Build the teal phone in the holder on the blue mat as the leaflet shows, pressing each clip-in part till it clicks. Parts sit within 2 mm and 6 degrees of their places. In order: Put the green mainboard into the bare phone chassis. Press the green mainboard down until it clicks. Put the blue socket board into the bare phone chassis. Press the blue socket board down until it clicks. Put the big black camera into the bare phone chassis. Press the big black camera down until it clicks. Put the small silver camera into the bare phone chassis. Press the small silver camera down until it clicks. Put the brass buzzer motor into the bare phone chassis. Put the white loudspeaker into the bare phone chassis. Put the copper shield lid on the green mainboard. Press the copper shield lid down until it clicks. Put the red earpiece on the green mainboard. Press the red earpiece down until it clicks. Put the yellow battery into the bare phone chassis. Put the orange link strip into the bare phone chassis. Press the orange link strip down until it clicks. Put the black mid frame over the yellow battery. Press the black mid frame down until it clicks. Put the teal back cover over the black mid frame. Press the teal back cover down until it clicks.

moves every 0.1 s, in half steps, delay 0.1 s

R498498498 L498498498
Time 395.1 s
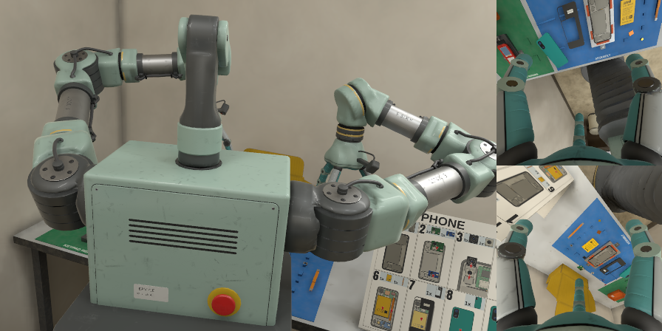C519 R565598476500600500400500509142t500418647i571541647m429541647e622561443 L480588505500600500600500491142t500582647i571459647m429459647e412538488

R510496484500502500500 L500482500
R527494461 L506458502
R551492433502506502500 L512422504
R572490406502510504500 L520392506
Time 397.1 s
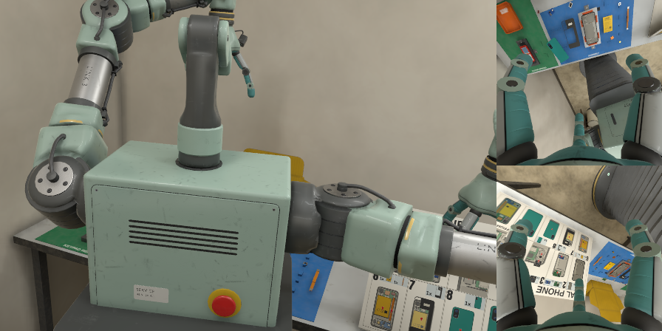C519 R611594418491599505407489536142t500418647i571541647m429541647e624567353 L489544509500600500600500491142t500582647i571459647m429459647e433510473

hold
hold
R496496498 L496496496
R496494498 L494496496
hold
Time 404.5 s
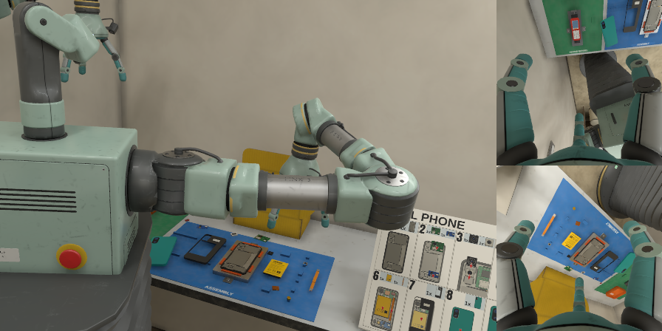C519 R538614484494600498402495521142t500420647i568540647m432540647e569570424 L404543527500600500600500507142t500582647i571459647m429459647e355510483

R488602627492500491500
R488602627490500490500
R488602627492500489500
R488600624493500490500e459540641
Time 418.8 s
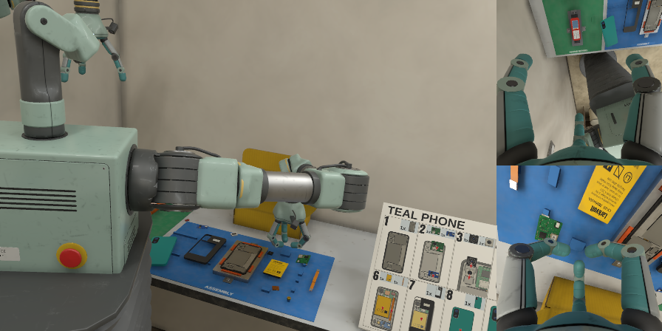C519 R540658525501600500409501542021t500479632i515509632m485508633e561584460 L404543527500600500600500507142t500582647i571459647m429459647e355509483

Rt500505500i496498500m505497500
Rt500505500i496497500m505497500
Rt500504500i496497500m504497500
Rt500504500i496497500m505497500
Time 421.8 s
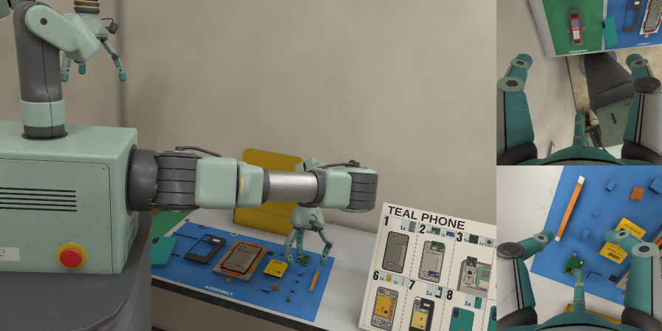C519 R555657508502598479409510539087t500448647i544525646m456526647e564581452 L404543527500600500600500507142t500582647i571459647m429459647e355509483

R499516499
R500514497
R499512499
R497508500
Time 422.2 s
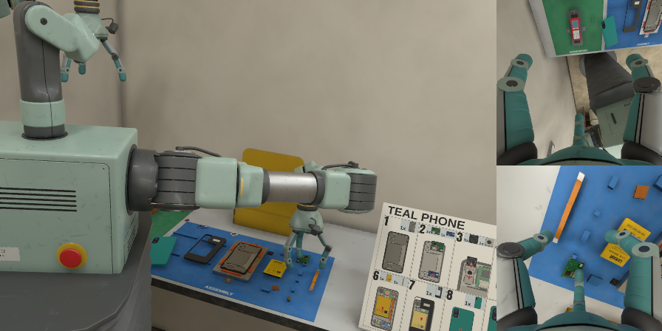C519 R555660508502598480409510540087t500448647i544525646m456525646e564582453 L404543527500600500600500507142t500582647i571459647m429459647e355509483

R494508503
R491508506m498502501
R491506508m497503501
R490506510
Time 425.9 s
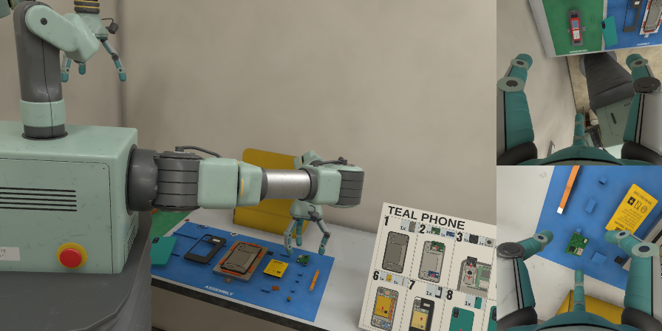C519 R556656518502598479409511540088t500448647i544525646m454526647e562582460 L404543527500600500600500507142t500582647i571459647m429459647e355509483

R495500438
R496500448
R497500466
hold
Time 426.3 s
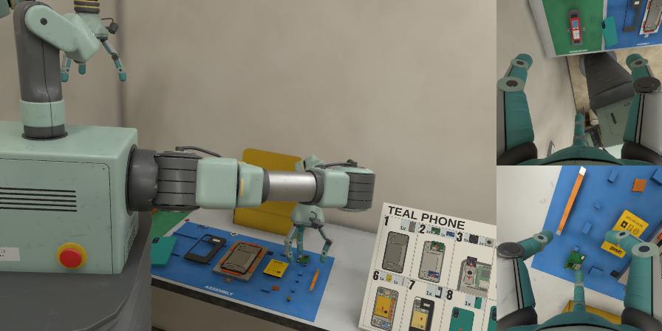C519 R556656509502598479409511540088t500448647i544525646m454526647e564581453 L404543527500600500600500507142t500582647i571459647m429459647e355509483

R497500491
hold
R497498497
hold
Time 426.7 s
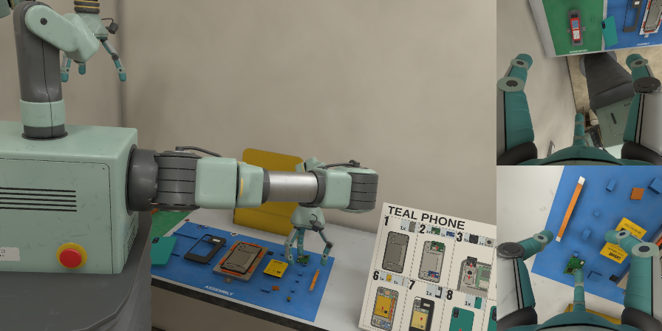C519 R555657508502598479409510540088t500448647i544525646m454526647e565581452 L404543527500600500600500507142t500582647i571459647m429459647e355510483

hold
R497504497
R496512499
R496518499
R499518499
R499514499
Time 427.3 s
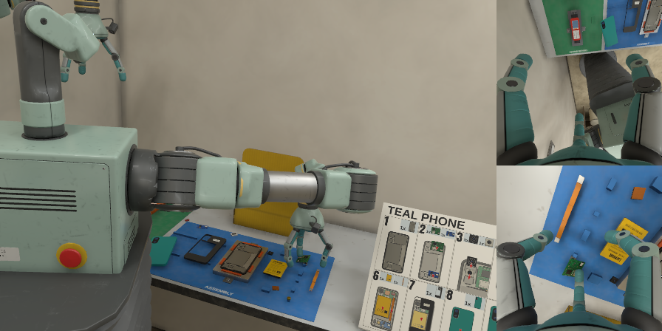C519 R555659508502598479409510540088t500448647i544525646m454526647e564581453 L404543527500600500600500507142t500582647i571459647m429459647e355509483

R499512499
R500510503
R504510510
R508510514
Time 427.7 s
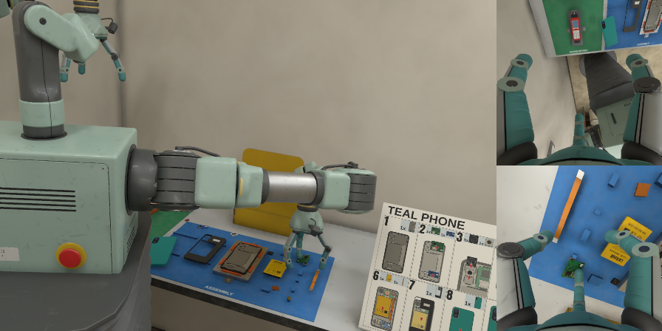C519 R555660508502598480409510540086t500448647i544525646m456525646e564582453 L404543527500600500600500507142t500582647i571459647m429459647e355509483

R510508518
R508506520m494502501
R510506521m490502501
R510504521m485503502
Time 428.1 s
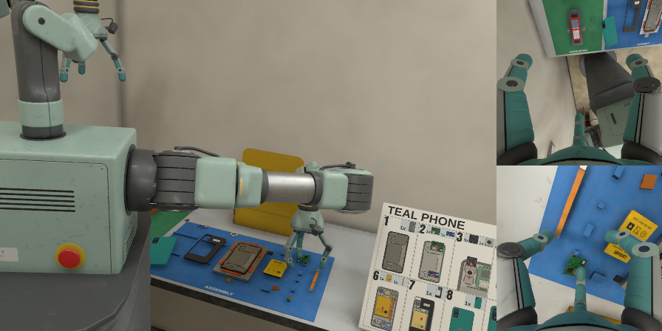C519 R556661512501598480409509540081t500448647i544525646m466525645e563583456 L404543527500600500600500507142t500582647i571459647m429459647e356510483

R510504521m483504501
R508504523m481504501
R510504521m481503501
R510504521m482502501
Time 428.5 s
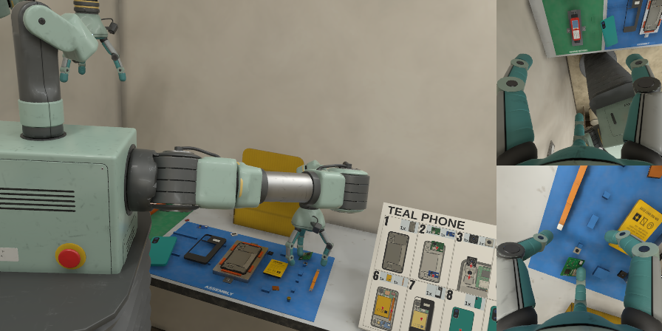C519 R558661515502598480409510540085t500448647i544525646m459527646e562584459 L404543527500600500600500507142t500582647i571459647m429459647e356510483

R508504523m483502500
R504502518m487501500
R500502517m488501500
R496502513m490502500
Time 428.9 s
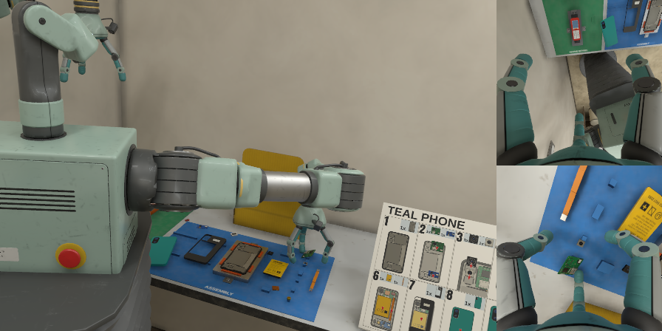C519 R559661518502598480409510540090t500448647i544525646m452526646e561585462 L404543527500600500600500507142t500582647i571459647m429459647e355510483

R493504513m492502500
R493504513m493503500
R491504511m494503500
Rm495504500
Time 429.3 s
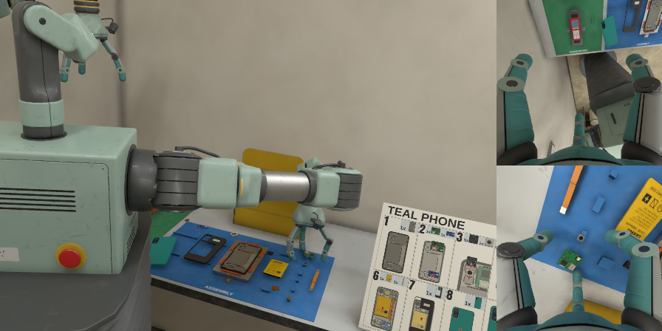C519 R558661521502598480409510541090t500448647i544525646m450524646e560585464 L404543527500600500600500507142t500582647i571459647m429459647e355510483

R496502504
R497496500m496505501
R497490500m497505501
R497480497m497505501
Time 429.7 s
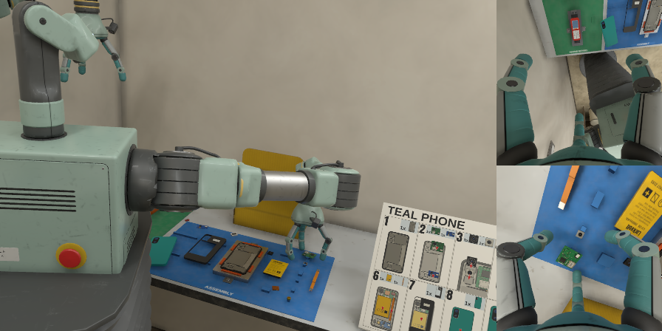C519 R558661521502598480409510541090t500448647i544525646m450524647e559585464 L404543527500600500600500507142t500582647i571459647m429459647e355510483

R497472497m500505500
R497468497m504501500
R497472497m506498499
R497480497
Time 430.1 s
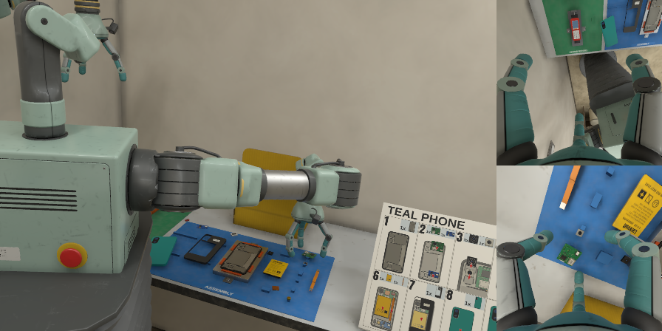C519 R558657521502598479409510540091t500448647i544525646m451529647e560584464 L404543527500600500600500507142t500582647i571459647m429459647e355509483

R499486499
Rm502499500
hold
hold
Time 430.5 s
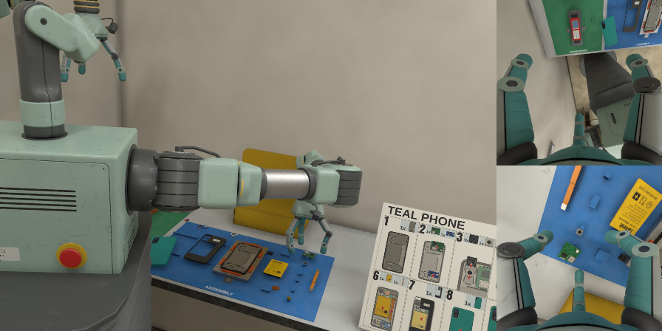C519 R558656522502598479409510540088t500448647i544525646m455526647e560583464 L404543527500600500600500507142t500582647i571459647m429459647e355509483

R497496497
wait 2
R506504506500484508500t500508500i492496499m507496500
R513512513501466516500t500512496i489494495m510494496
R520518520501446524500t500512494i489494493m510494494
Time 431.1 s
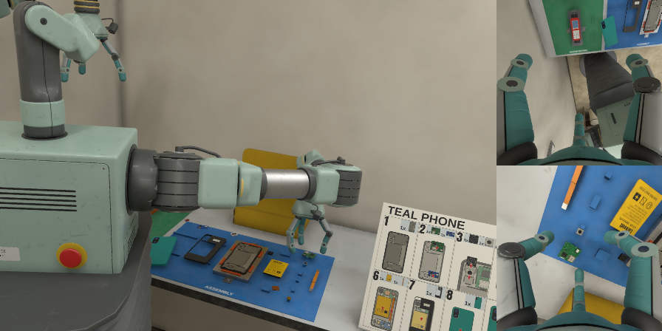C519 R559657523499598479405506531069t500457645i536521644m463522645e559584465 L404543527500600500600500507142t500582647i571459647m429459647e355509483

R521520521504438527500t500510491m511494489
R521518521505440528500t500505494i496498494m504497494
R518516519507448524500t500504495i496498494m504498494
R513512513506464517500i497498495m502499497
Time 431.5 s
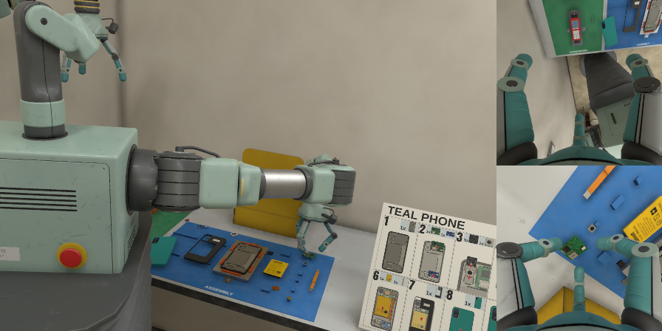C519 R562660526492598480400493504054t500464637i530518637m470517637e557585469 L404543527500600500600500507142t500582647i571459647m429459647e355509483

Rt500501498m502499497
R501502501t500501498
Rt500501501i497498499m502499499
R497498497t500502501i495497498m504497498
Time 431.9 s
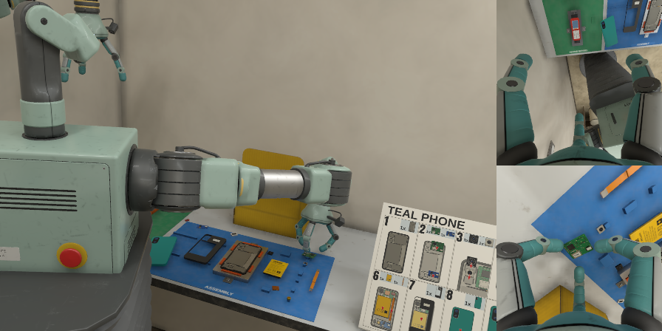C519 R563661527490598481401489495050t500466635i528516634m472516634e556586471 L404543527500600500600500507142t500582647i571459647m429459647e355509483

Rt500501499i501500500m499500500
hold
Ri503502501
hold
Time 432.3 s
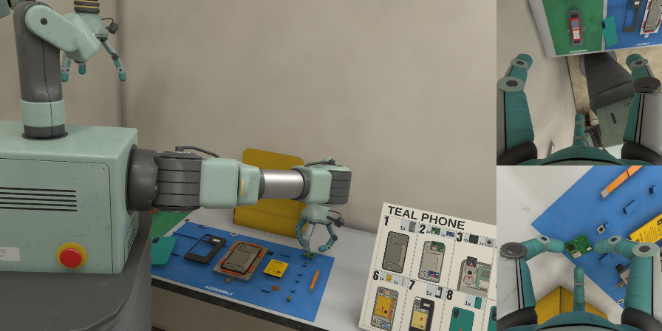C519 R562661527490598481401489495050t500467634i528516634m471516634e556586471 L404543527500600500600500507142t500582647i571459647m429459647e355509483

hold
R499502499
R497506497
R497514497
R497516497
R497518497
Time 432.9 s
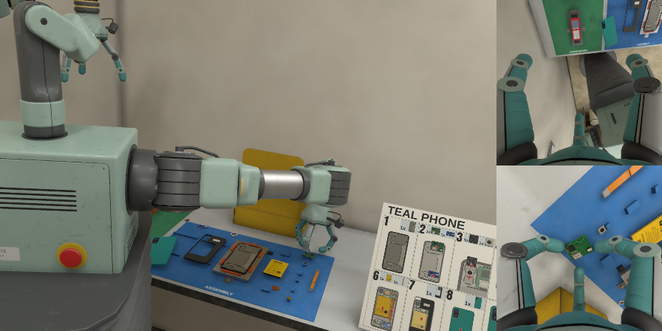C519 R562663527490598481401489495050t500467634i528516634m471516634e555587471 L404543527500600500600500507142t500582647i571459647m429459647e355509483

R497516497501500499500
R497512497
R497508497
hold
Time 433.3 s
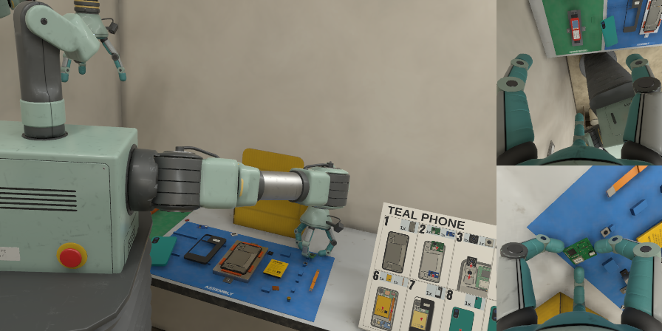C519 R562666527490598481401489495050t500467634i528516634m471516634e555588471 L404543527500600500600500507142t500582647i571459647m429459647e355509483

hold
hold
hold
Rt500505499i496498499m505498499
hold
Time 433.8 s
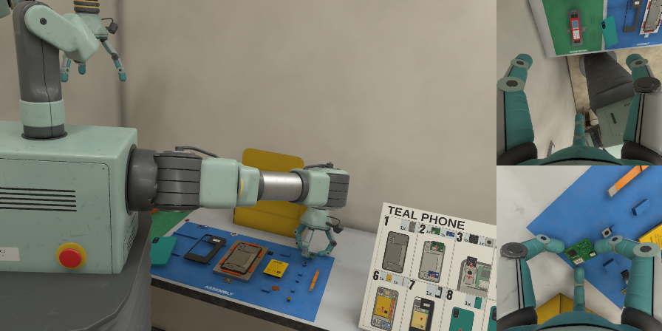C519 R562666527491598481401489495048t500468634i528516634m472516633e555589471 L404543527500600500600500507142t500582647i571459647m429459647e355509483

Ri496498499
Ri495497500m504497500
Rt500505500i495497500m504497500
Rt500506500m504497500
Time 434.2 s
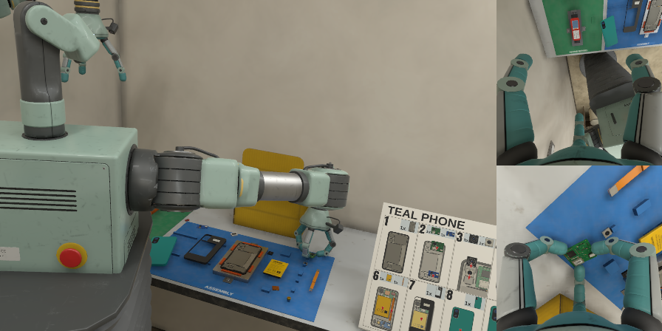C519 R562666527491598481401489495037t500474633i523514633m477513633e555589471 L404543527500600500600500507142t500582647i571459647m429459647e355509483

Rt500501499i498499498m501499499
Rt500502498i496497497m504497497
hold
Rt500501499i498499499m503498498
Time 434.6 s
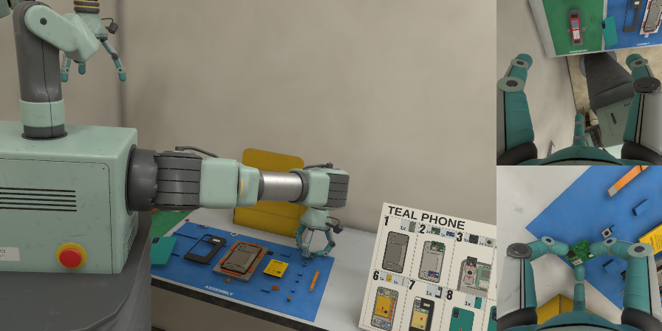C519 R562666527490598481401489495035t500474632i522512632m478513632e555589471 L404543527500600500600500507142t500582647i571459647m429459647e355509483

hold
Rt500502499i497499499
Ri498500499
Rm502498499
R499494499
R499488499
R499478499
R497468497
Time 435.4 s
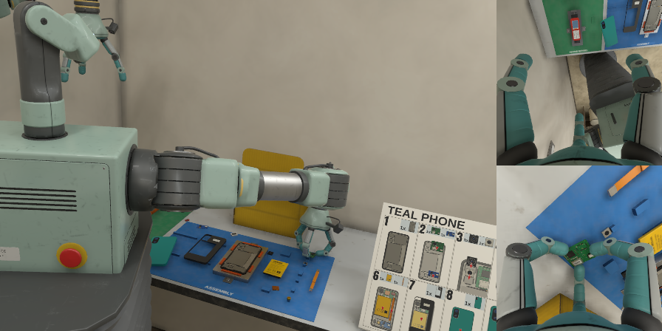C519 R562666527490598481401489495036t500474632i522513632m478513632e555588471 L404543527500600500600500507142t500582647i571459647m429459647e355509483

R497460497500498500500
R494452497501494501500
R486448497501484501500
R473446496501470504500
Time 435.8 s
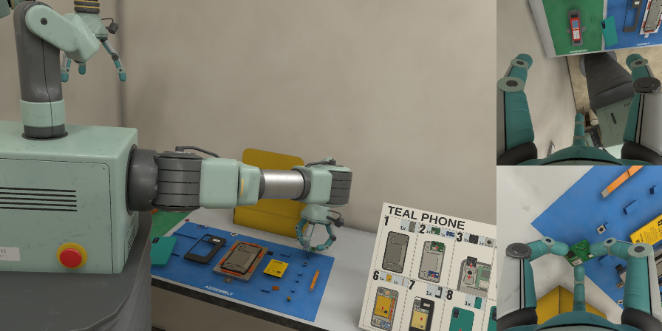C519 R562659527491598481401489492036t500474632i522513632m478513632e556585470 L404543527500600500600500507142t500582647i571459647m429459647e355509483

R455454494503452506500
R438464494504436507500e504478496
R425476492506424509500e503482497
R419486492508414509500
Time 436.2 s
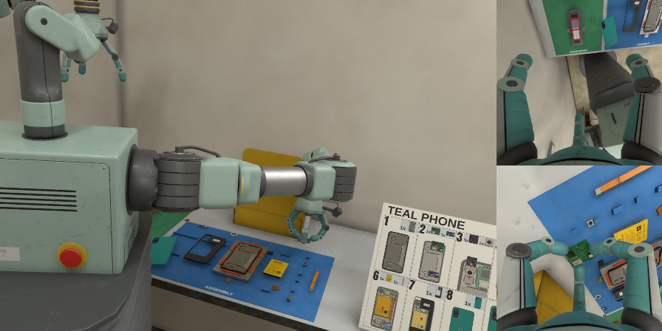C519 R554654527493598481408486463036t500474632i522513632m478513632e558582468 L404543527500600500600500507142t500582647i571459647m429459647e355510483

R418492491508410509500
R419496492511406509500
R421496491511406509500m503498499
R421496491514406509500i497500499
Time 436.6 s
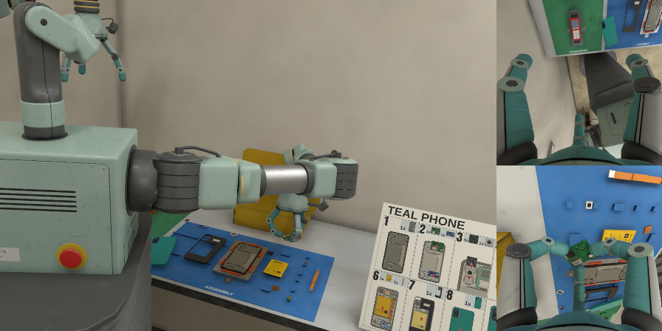C519 R542653526498599484437486423036t500474632i522513632m478513632e558581468 L404543527500600500600500507142t500582647i571459647m429459647e355510483

R418496491516406507500t500503499m504497498
R415496491518406507500
R415500491518412507500
R415506491517418506500
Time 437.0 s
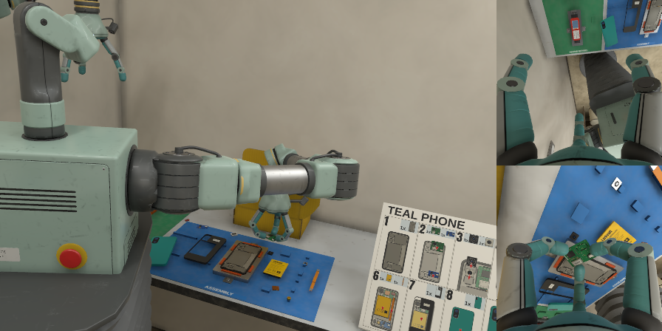C519 R529653525500600492483492402035t500474632i522513632m478513632e559580467 L404543527500600500600500507142t500582647i571459647m429459647e355510483

R427516491516434504500
R443528494511452503500
R463534494507470501500t500501499i498500500m503498499
R480534497504484501500
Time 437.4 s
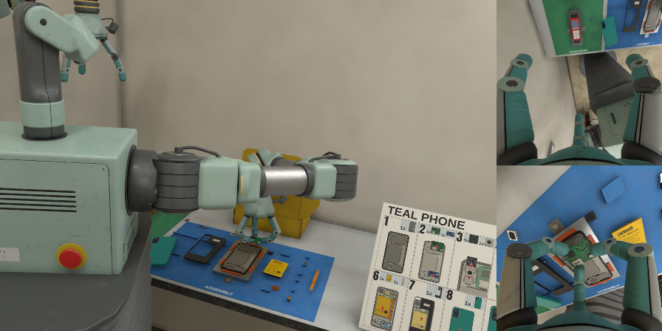C519 R520657524500600499514499401035t500474632i522513632m478513632e558582468 L404543527500600500600500507142t500582647i571459647m429459647e355510483

R492526497
R497516497
hold
R497502497
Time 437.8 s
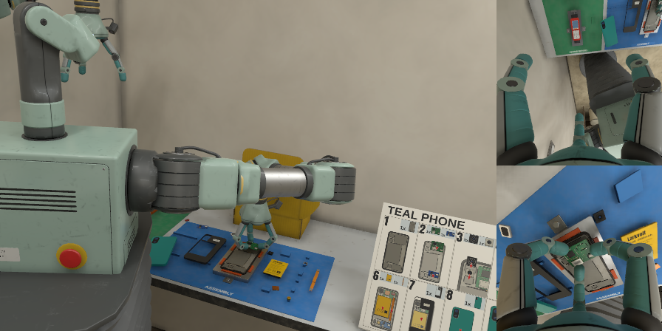C519 R519661524500600500517500402035t500474632i522513633m478513632e558584468 L404543527500600500600500507142t500582647i571459647m429459647e355510483

hold
R499498499
hold
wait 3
R500496497
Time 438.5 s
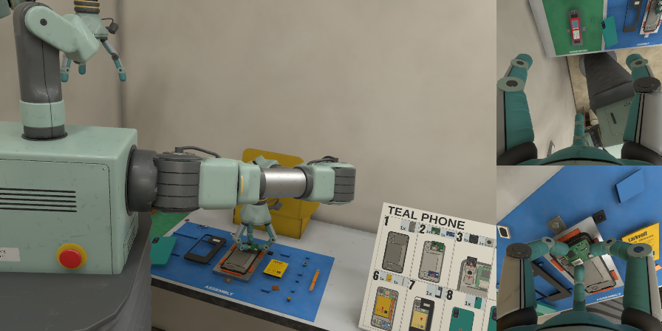C519 R519661524500600500517500401035t500474632i522513633m478513632e558584468 L404543527500600500600500507142t500582647i571459647m429459647e355510483

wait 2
R497498497499500499500
R496502499497500497500
R496504499
R497506497497500497500
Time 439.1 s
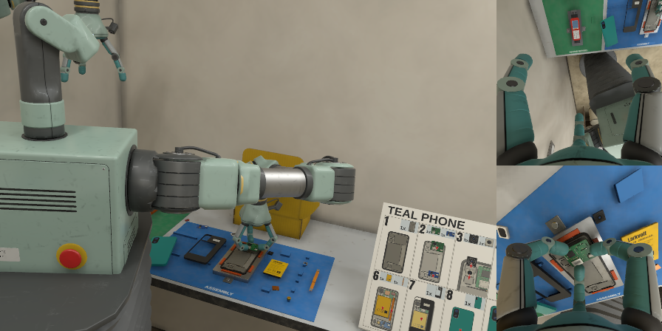C519 R519662524500600499517499401035t500474632i522513633m478513632e557584469 L404543527500600500600500507142t500582647i571459647m429459647e355510483

R499504499
hold
R499500499
hold
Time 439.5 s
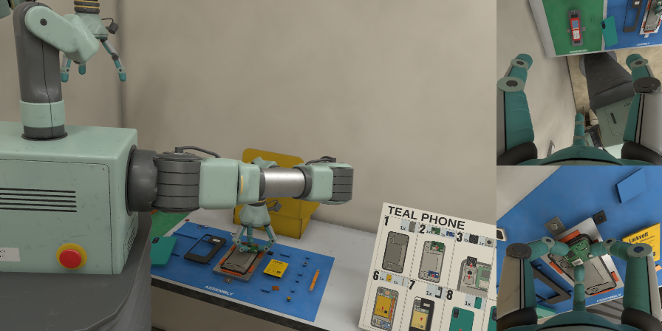C519 R519663524501600498517498401035t500474632i522513633m478513632e557585469 L404543527500600500600500507142t500582647i571459647m429459647e355510483

hold
hold
hold
R497496497
hold
hold
R497498497
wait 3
Rt500501500i499500500
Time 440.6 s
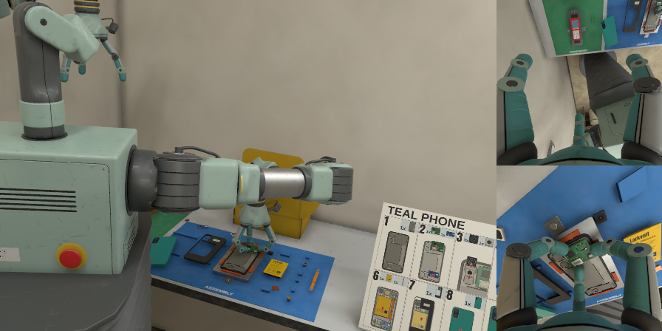C519 R519663524501600498517498402036t500474632i521513633m478513632e557585469 L404543527500600500600500507142t500582647i571459647m429459647e355510483

Rm501499500
Rt500499500i501500500m499500500
Rt500498500i502501500m498501500
Rt500496500i504502500m496502500
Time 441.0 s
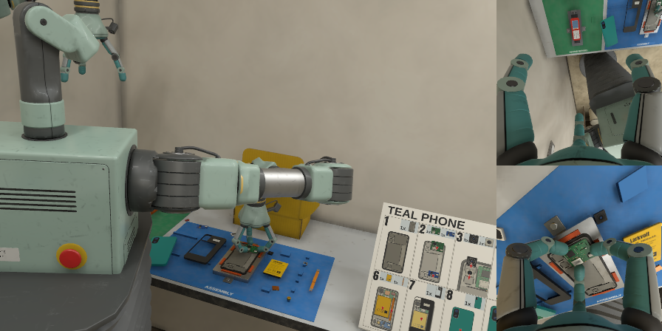C519 R519663524501600498517498402037t500473632i522513633m477513632e557585469 L404543527500600500600500507142t500582647i571459647m429459647e355510483

Rt500495500i504503500m496503500
Rt500495501i505503501m496503501
Ri504502501
Rt500498502m498501501
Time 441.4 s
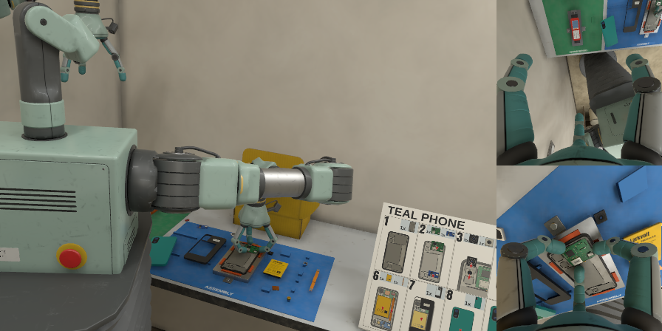C519 R519663524501600498517498401047t500468632i527516633m473516633e557585469 L404543527500600500600500507142t500582647i571459647m429459647e355510483

hold
R499496499
R499496499
R499494499
R499492499t500498501
Rt500498501
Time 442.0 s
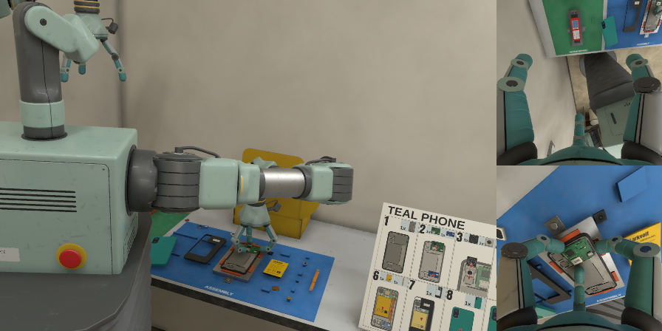C519 R519662524501600498517498401049t500467634i528517634m472517633e557585469 L404543527500600500600500507142t500582647i571459647m429459647e355510483

R497490497t500499501
R497488497t500501500
R499486499
R500488497t500501499
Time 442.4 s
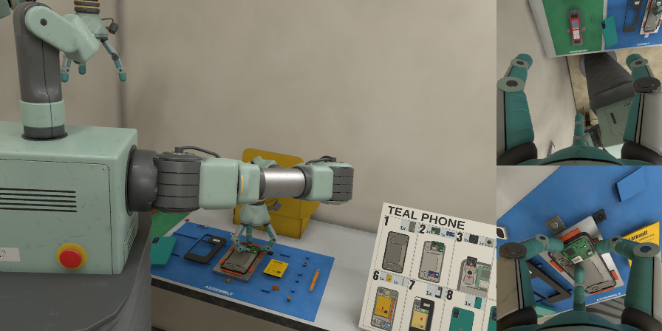C519 R519661524501600498517498402050t500467635i528517634m472517633e557584469 L404543527500600500600500507142t500582647i571459647m429459647e355510483

hold
hold
hold
Rt500504499i497498499m503498499
Rt500505499i496497499m504497499
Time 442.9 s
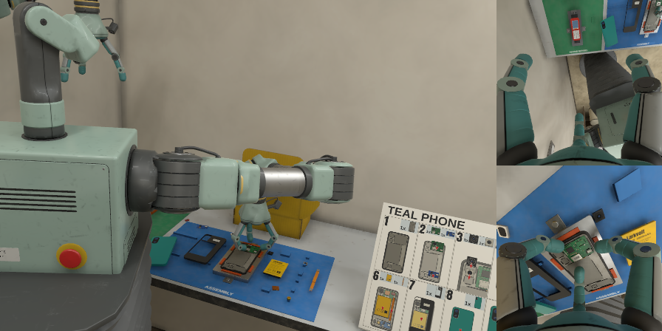C519 R519661524501600498517498402049t500468634i528517634m472516633e557584469 L404543527500600500600500507142t500582647i571459647m429459647e355510483

Rt500504499
R499498499i495497500m505497500
R499498499503500500500i495497500
Rt500505500i495497500m504498500
